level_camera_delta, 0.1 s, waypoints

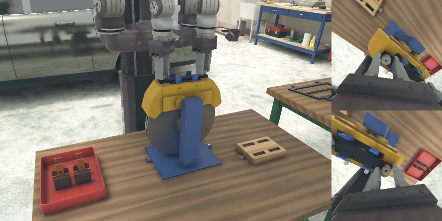R -8 309 883, 0 100 0, -47 0 -88, 35. L 144 309 945, 0 100 -1, -63 -1 -78, 35. Base. Camera 1377, 1 46 89, 100 -1 0

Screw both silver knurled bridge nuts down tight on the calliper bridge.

R500501500500446500500 L500502499500446500500 B500500500
